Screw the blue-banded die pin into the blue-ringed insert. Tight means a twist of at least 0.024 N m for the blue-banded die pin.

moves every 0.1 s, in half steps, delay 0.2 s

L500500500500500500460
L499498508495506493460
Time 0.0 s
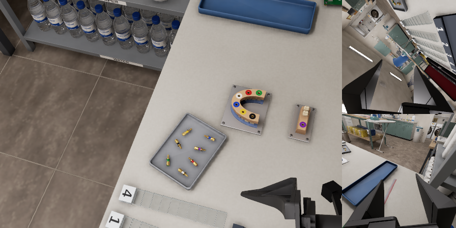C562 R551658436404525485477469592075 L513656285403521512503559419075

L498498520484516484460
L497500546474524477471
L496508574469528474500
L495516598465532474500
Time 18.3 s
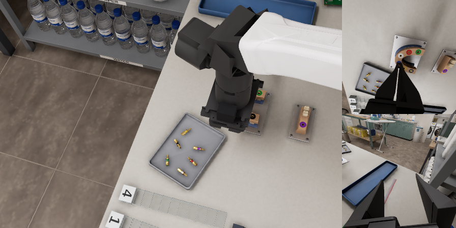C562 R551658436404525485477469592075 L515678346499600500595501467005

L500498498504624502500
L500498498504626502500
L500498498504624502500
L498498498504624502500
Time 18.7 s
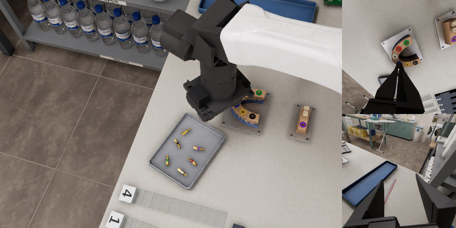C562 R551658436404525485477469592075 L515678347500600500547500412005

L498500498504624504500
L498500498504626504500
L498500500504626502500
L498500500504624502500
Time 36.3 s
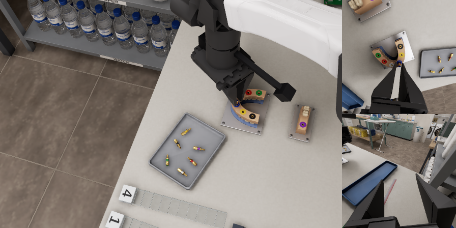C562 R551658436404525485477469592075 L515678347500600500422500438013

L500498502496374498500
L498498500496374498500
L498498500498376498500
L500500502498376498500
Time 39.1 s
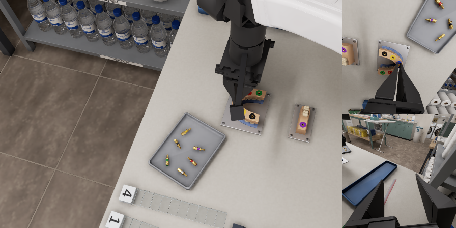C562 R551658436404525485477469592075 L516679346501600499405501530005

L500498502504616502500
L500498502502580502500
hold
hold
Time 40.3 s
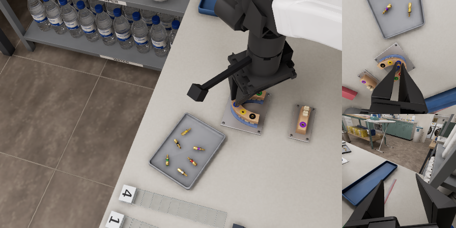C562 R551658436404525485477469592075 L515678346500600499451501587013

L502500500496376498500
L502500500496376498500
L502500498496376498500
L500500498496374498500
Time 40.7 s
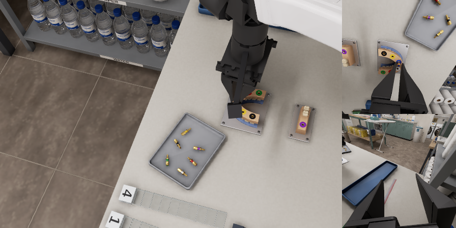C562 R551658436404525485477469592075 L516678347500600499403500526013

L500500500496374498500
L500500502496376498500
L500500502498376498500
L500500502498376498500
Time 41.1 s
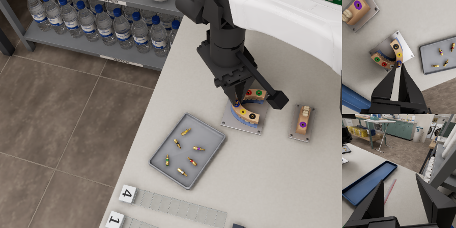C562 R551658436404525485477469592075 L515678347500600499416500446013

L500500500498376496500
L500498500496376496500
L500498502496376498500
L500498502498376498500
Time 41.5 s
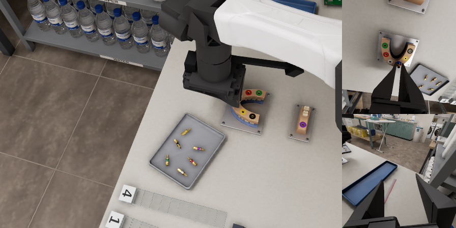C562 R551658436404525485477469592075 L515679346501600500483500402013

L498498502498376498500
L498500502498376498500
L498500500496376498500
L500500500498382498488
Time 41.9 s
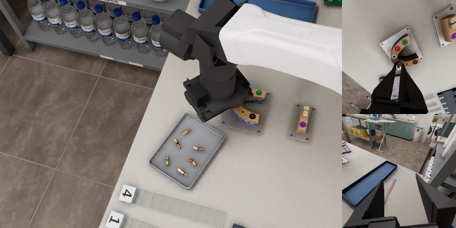C562 R551658436404525485477469592075 L515679346500600500560500420013

L500500500498424498500
L500500498500478500500
L500500500500542500500
L502498500502590502500
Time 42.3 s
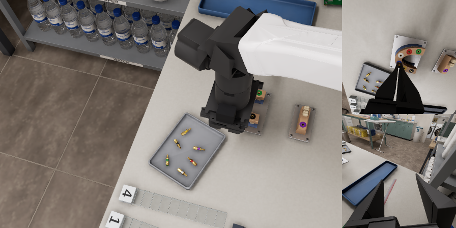C562 R551658436404525485477469592075 L515679346500600500596500471005

L502498500504616502500
L502498500504624502500
L500498500504626502500
L500498500504626502500
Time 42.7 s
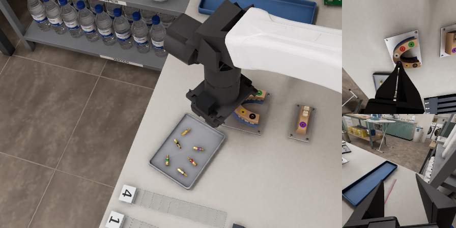C562 R551658436404525485477469592075 L515679346499600500565500424005

L500498500504624502500
L500498498504624502500
L500500500504626502500
L500500500504626502500
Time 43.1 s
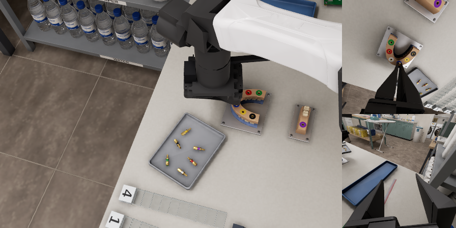C562 R551658436404525485477469592075 L515679347500600500488500401005

L500500500504626502500
L500500500504626502500
L500500500504626502500
L500500498502624502500
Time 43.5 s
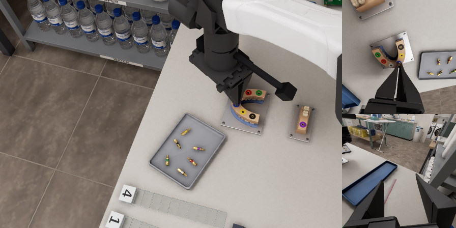C562 R551658436404525485477469592075 L515679347501600500419501442005

L500500498502624502500
L500500500504624502500
L500500500504624502500
L500500500504624502500
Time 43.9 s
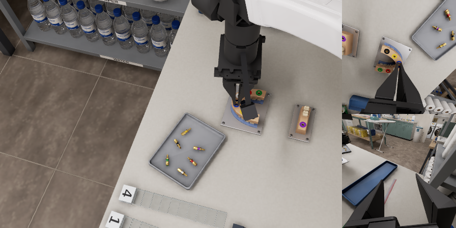C562 R551658436404525485477469592075 L516679346501600499402501520005

L500500500504626502500
L500500500504618504500
L500500500502580504500
L502498502
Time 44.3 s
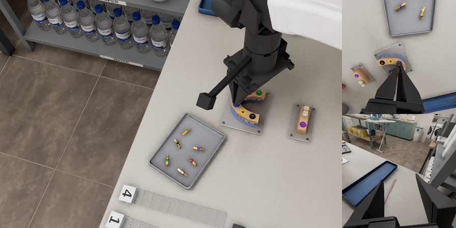C562 R551658436404525485477469592075 L516679346500600499448501585005

L502498502500510500500
hold
L500498500
L500498500502500500510
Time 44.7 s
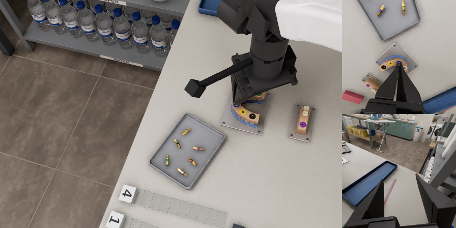C562 R551658436404525485477469592075 L516679346499600498470502595005

L500498500500498500508
L500500502500486498500
L500500500500448498500
L500500500498408498500
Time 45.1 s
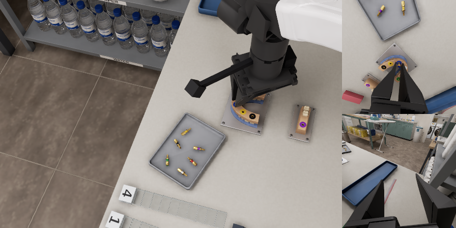C562 R551658436404525485477469592075 L515679346499600498469501595013

L500500500496384498500
L502500500496378498500
L504500500496376496500
L502498500496374496500
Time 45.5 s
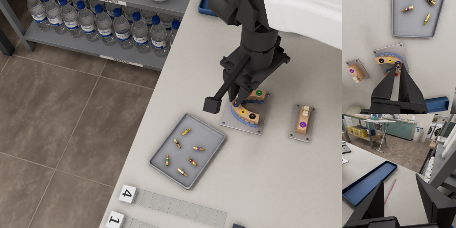C562 R551658436404525485477469592075 L515678346500600499422500562013

L500498500496374498500
L500500500496376498500
L502500500496376498500
L500500500496376498500
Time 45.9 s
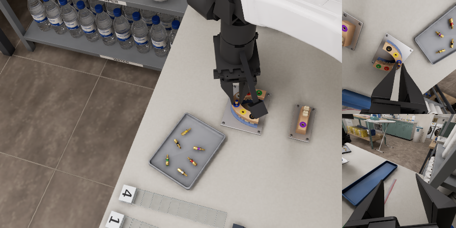C562 R551658436404525485477469592075 L515678347500600499400500494013

L500500502496376498500
L500500502496376496500
L500500502498376496500
L500500500498376498500
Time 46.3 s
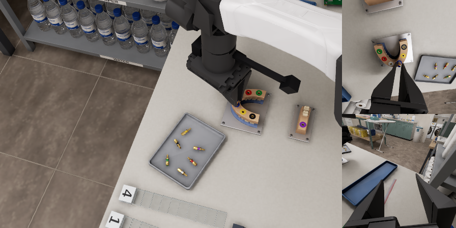C562 R551658436404525485477469592075 L515679347500600500444500417013

L498498500496376498500
L498498502496376498500
L500500502496376498500
L500500500498376498500
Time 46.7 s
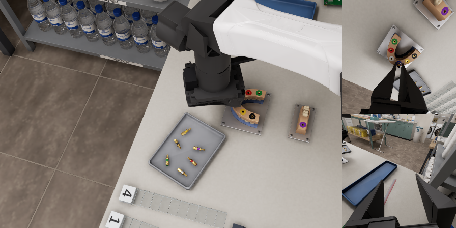C562 R551658436404525485477469592075 L515679346500600500524500403013

L498500500498376498500
L498500500498384498487
L498500498498424498500
L498500498500478500500
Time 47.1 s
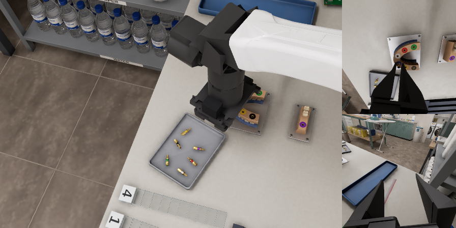C562 R551658436404525485477469592075 L515679346500600500587500450011

L500498500500542502500
L500498500502590502500
L502498500504616502500
L502498500504624502500
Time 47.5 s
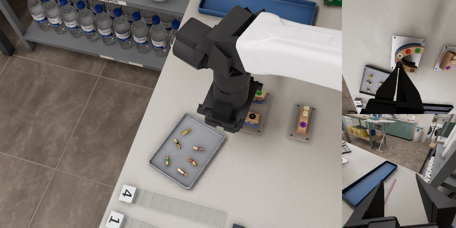C562 R551658436404525485477469592075 L515679346499600500589501454005

L500498500504624502500
L500498500504624502500
L498498498504624502500
L498498498504624502500
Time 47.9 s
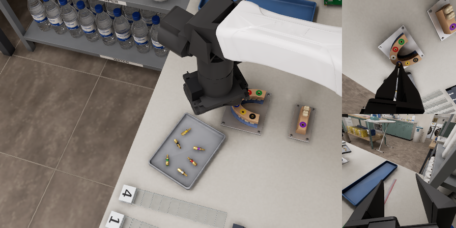C562 R551658436404525485477469592075 L515679347500600500528500404005

L498498500504624502500
L498500502504624504500
L498500502506624505500
L498500500504624502500
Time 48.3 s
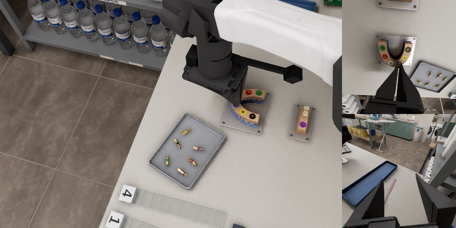C562 R551658436404525485477469592075 L515679347501600500449500414005

L498500500504626502500
L498500500504626502500
L500500502504624504500
L500500502504624504500
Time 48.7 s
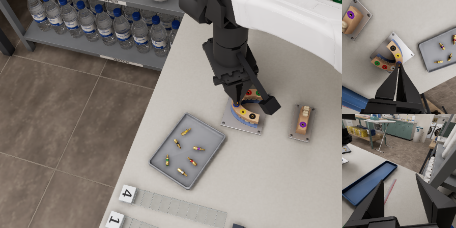C562 R551658436404525485477469592075 L516679346502600499405501470005

L500500502504624502500
L500500502504624502500
L500500502504624502500
L500500502504616502500
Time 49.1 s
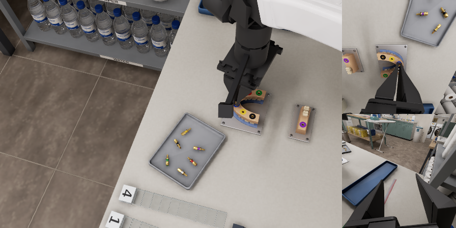C562 R551658436404525485477469592075 L516679346501600498413501549005

L500498502504580502500
hold
hold
L502498500500502500500
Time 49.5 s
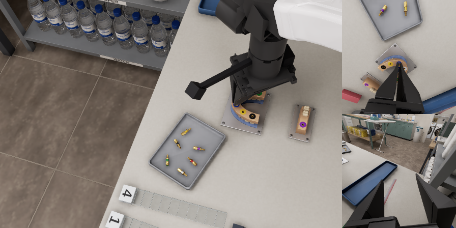C562 R551658436404525485477469592075 L515679346500600498469502595005

L502498500500502500510
L500498502500498500508
L500500502500486500500
L500500500500448498500
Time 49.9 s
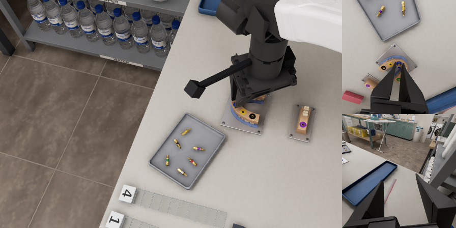C562 R551658436404525485477469592075 L515679346500600498470502595014

L502500498498408498500
L502498498496384498500
L502498500496378498500
L502500500496376496500
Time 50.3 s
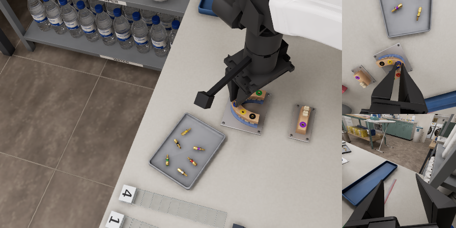C562 R551658436404525485477469592075 L515679346500600499435500576013

L502500500496376496500
L502500500496376498500
L500500500496376498500
L500500500496376498500
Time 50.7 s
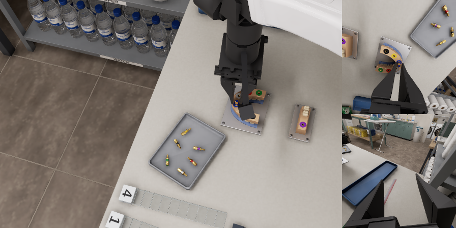C562 R551658436404525485477469592075 L516678347500600499400501505013

L500500500496376498500
L502498502496374498500
L500498502496374496500
L498500500498374496500
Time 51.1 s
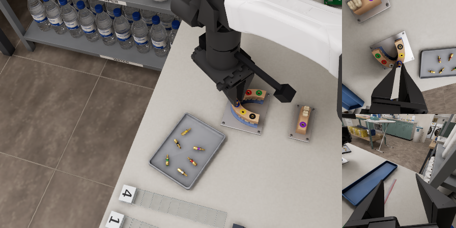C562 R551658436404525485477469592075 L515679347500600500428500430013

L498500500498376498500
L498500500496376498500
L498500500496374498500
L498500502496374498500
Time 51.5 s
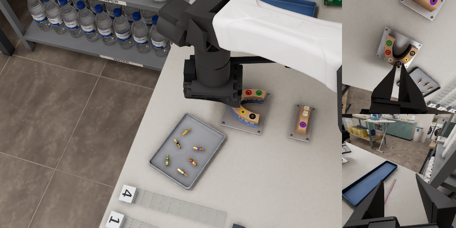C562 R551658436404525485477469592075 L515679346500600500503500400013

L498498502498374498500
L498498502498376498500
L500500500498384498488
L500500500498424498500
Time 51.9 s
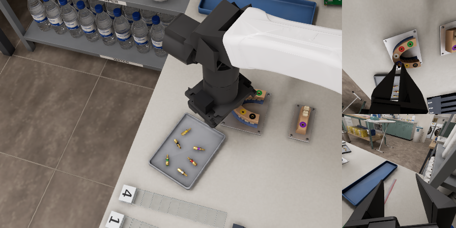C562 R551658436404525485477469592075 L515679346500600500575500434013

L500500500500478500500
L500498500502542502500
L500498502504590502500
L502496502504618502500
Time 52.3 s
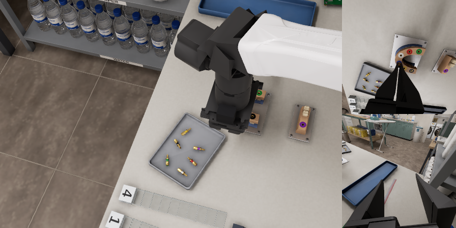C562 R551658436404525485477469592075 L515679346499600500595501468005

L502496500504624502500
L502498500504626502500
L502498500504626502500
L500498498504624502500
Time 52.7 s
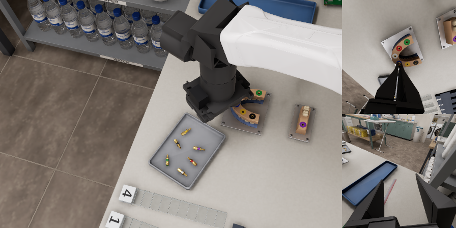C562 R551658436404525485477469592075 L515679346499600500547500412005

L500498498504624502500
L502498500502624500500
L502498500502626502500
L500498498504624502500
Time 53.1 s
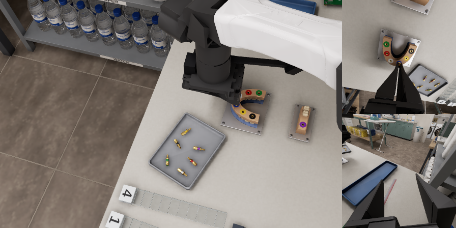C562 R551658436404525485477469592075 L515679347500600501468501405005

L500498498504624502500
L500500498502626502500
L500500498502626502500
L500500498502626502500
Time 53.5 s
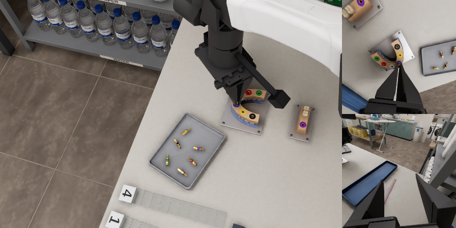C562 R551658436404525485477469592075 L515679347501600500413501450005

L500500498504624502500
L498498500504626504500
L498498500504624504500
L498498500504626504500
